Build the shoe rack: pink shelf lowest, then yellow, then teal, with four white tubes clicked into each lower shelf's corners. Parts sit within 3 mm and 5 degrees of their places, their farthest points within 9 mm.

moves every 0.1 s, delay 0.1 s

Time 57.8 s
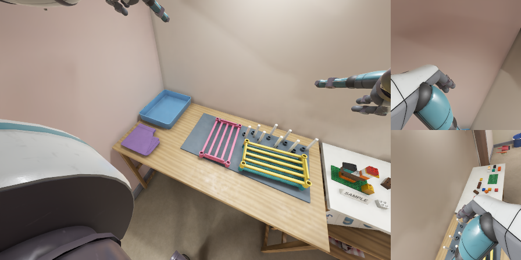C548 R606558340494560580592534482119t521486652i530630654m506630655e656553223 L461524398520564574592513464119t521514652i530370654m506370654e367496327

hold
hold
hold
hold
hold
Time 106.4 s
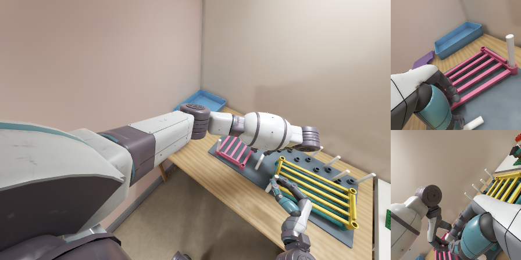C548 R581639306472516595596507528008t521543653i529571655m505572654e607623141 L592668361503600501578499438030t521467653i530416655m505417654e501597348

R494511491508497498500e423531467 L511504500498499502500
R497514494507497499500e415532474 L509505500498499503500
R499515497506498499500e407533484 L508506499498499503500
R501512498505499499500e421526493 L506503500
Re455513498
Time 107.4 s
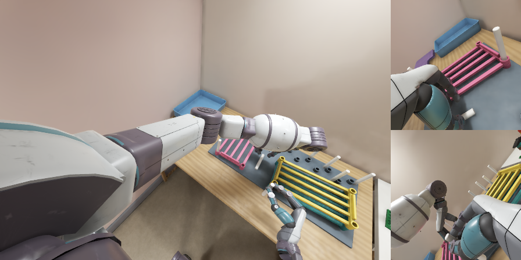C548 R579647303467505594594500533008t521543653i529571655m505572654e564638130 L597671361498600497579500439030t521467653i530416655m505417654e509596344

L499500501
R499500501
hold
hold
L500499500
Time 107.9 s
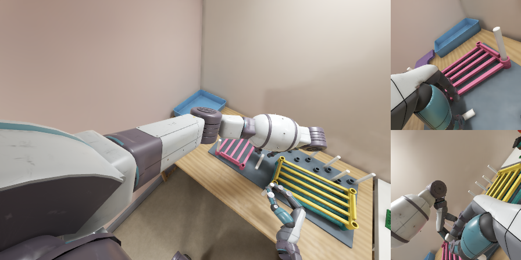C548 R579647303467505594594500533008t521543653i529571655m505572654e564638131 L597671361498600497579500439030t521467653i530416655m505417654e509596344

hold
L500501500t500499500i499502499m500501500
L501507501t500498500i499504499m501500500
L503513501t500493499i499506499m501501500
L503517501t500499500i500499500m500499500
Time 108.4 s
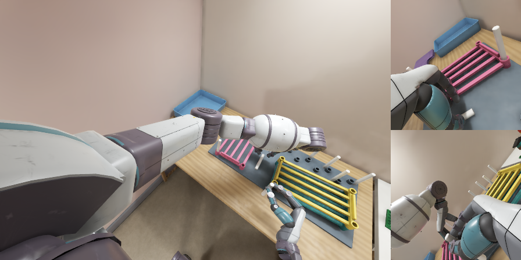C548 R579647303467505594594500533008t521543653i529571655m505572654e564638131 L598673361498600497580500439025t522465653i529420654m506418654e510597343

L504518500t500496499i500502500m500502500
L502516500t500502501i500498501m500501501
L501513500m500501500
hold
L500503500t500501500
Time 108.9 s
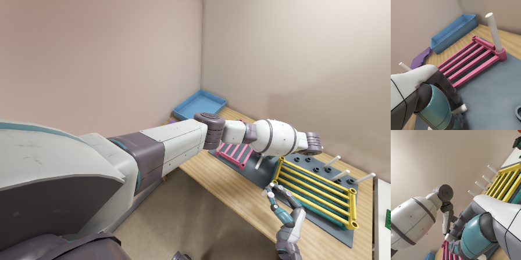C548 R579647303467505594594500533008t521543653i529571655m505572654e564638131 L599680361498600497579500439025t521465653i529419655m506419654e511599340

hold
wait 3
Rt500516495i500490497
L500502500
L500504500
L500505500
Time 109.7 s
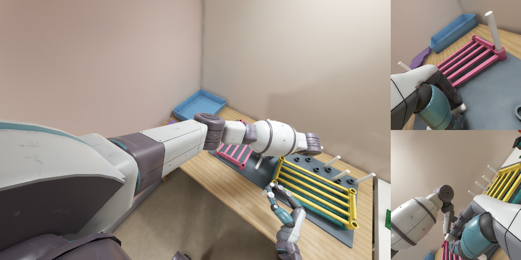C548 R579647303467505594594500533008t521543653i530571655m505572654e564638131 L599681361498600497579500439026t521465653i529419655m506419654e512600340

L500504500
L500503500
L500500500
hold
Li501499499
hold
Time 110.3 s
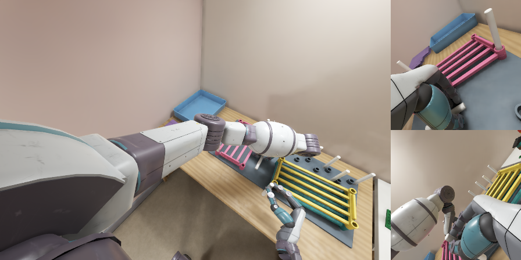C548 R579647303467505594594500533008t521543653i530571655m505572654e564638131 L599682361498600497579500439026t521465653i529419655m506419654e512600339

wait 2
Lt500499500i499499501
L500501499t500495500i499502501m500504501
L500502499i500504500m500504500
Lt500495500i500506500m500505500
Lt500495500i500507500m500505500
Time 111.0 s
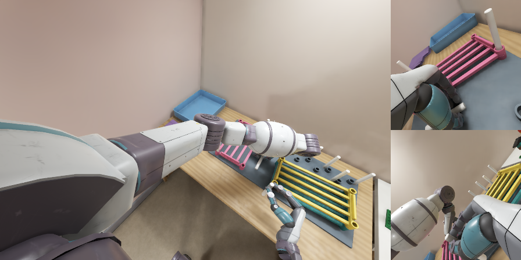C548 R579646303467505594594500533008t521543653i530571655m505572654e564638131 L599682361498600498579500439021t521462653i530419655m506422655e512600339

Li500506500m500505500
Lt500495500i500508499m500505500
Lt500501500i500509499m500501500
Lt500501500i500509499
Lt500496499i500504499m500502499
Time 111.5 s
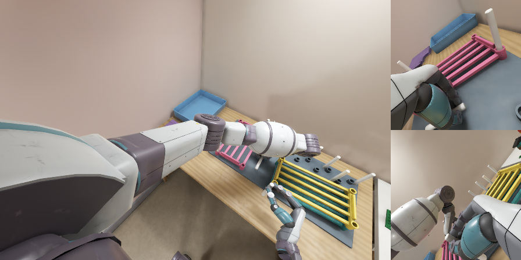C548 R579647303467505594594500533008t521543653i530571655m505572654e564638131 L599682362498600498580501439011t522457654i530426655m506427655e512600339

Lt501488497i500506497m500504498
Lt501482495i500510496m500506498
Lt501482494i499512496m500506498
R500500501 L500497500
R500500503e495503503 L500487500m501507497
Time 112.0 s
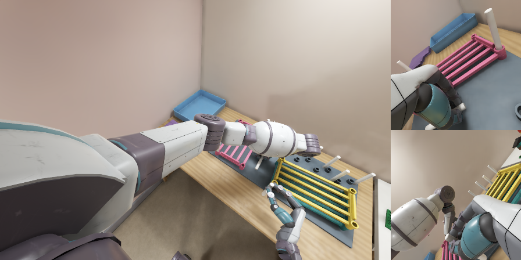C548 R579647303467505594594500533008t521543653i530571655m505572654e564639131 L599682361498600498579500439008t521456653i530427655m506427655e512600339

R499500505e492505505 L499475504501501498500
R499500507e492506507 L496465512503503494500
R498501509e495506508 L492466521504504491500
R497500511e496507511 L490472528505505490500
R497501513e495508513 L490480529506506488500
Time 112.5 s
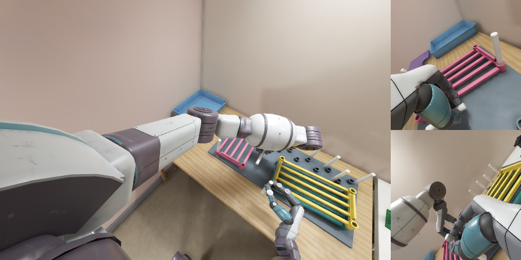C548 R578647306467505594594500533008t521543653i530571655m505572654e561642135 L597668367507600502577496436008t521456653i529428655m506428655e501595349

R498501515e493510515 L490487525507507486500
R497501518e491511518 L491489521508507484500
R496501519e491512519 L491490520508507484500
R496500519e491511519 L490488523509507484500
R497501518500500500500 L489489526509508484500
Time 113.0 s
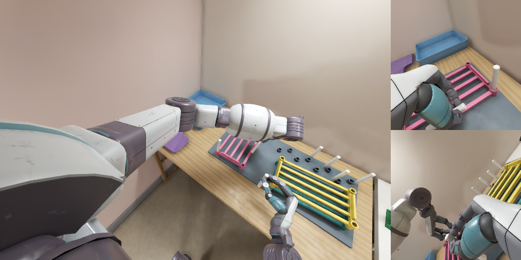C548 R577647315467505594594500534008t521543653i530571655m505572654e557647143 L594661380532594512566487426008t521456653i529428655m506428655e480594358

R498500519e490510520 L489487529509508483500
R497501519e491510520 L489487531508508483500
R496502519e495509519 L488486533508507483500
R497501519e502507519 L487486535509507484500
R497500519501500500500e503506519 L487486536509508484500
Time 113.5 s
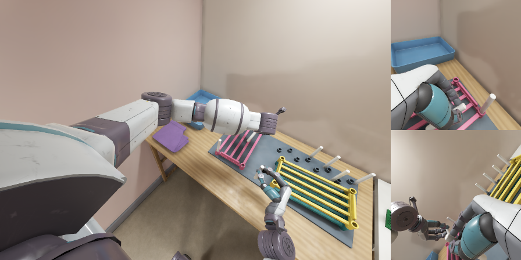C548 R575648323466505594594500534008t521543653i530571655m505572654e554651151 L590654393556581519553483417008t521456653i529428655m506428655e461592362

R497501519e502506519 L488487536509508483500
R497502519e502506518 L488488535509508483500e460505496
R496501519e502505519 L489490532509508483500e463518488
R496501519e502505519 L490492529509507483500e466528482
R497500519e501505519 L491494527509507483500e471531479
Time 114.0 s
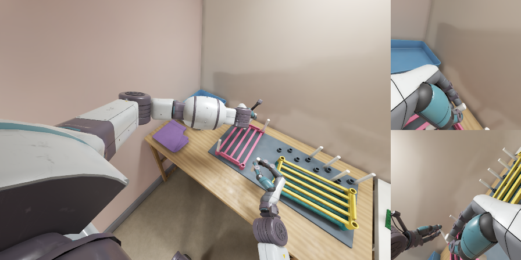C548 R574648333466504594594500534008t521543653i530571655m505572654e555654160 L586647410578559520536484408008t521456653i529428655m506428655e441593361

R497501518e500505518 L491496524509507483500e477533477
R497500517e500504517 L492497522509507482500e482535474
R497501516e499503516 L493499521509507482500e489539471
R498501514e500503514 L492499525509507483500e498544467
R499501511e500502511 L492503528508506485500t502483495i500511496m500506498e508549461
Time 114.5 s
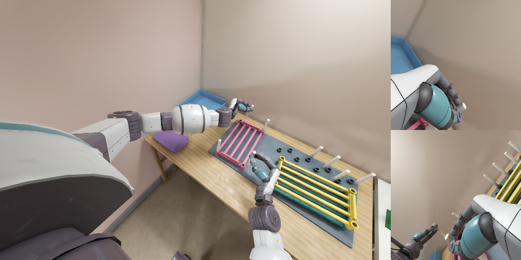C548 R572648342466504594594500534008t521543653i530571655m505572654e555656169 L583642422594531515519489402008t521456653i529428655m506428655e431608351

R499501508e500502508 L491511529507506486500e521554455
R499500506e499501506 L492517527507505487500e536557450
R499500505e499501505 L493522518505504489500e543553448
R499500504e499501504 L496523508503502492500e544544452
R500500502501500501500e500500503 L498516501502500495500e531528467
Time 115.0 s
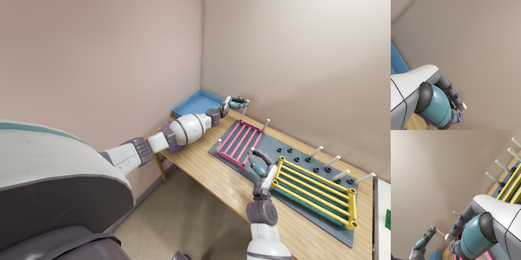C548 R572649346466504594594500534008t521543653i530571655m505572654e555657174 L579645434599509506506499400008t521456654i530428655m506428655e441631332

L499508500
hold
R499500500
hold
hold
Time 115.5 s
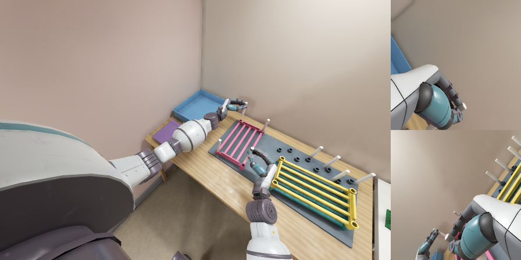C548 R572649347466503594594501534008t521543653i530571655m505572654e554657174 L579648435600504506506500400008t521456654i530428655m506428655e448638324

hold
R501500500 L501501499
hold
Rt501516494
hold
